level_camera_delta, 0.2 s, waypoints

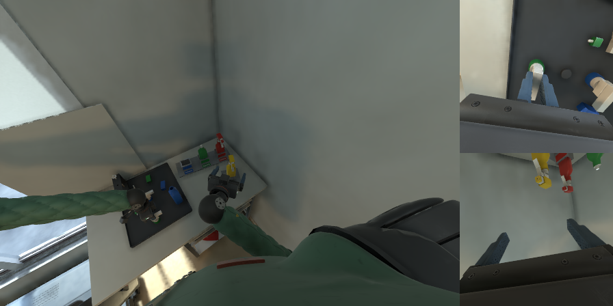R 5 553 374, 28 36 89, -95 0 30, 110. L -404 830 284, 0 100 0, -57 0 82, 15. Base. Camera 902, 0 75 66, 100 0 0

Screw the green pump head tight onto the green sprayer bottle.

R500500500499501500500 L501472501500500500495 B500500500
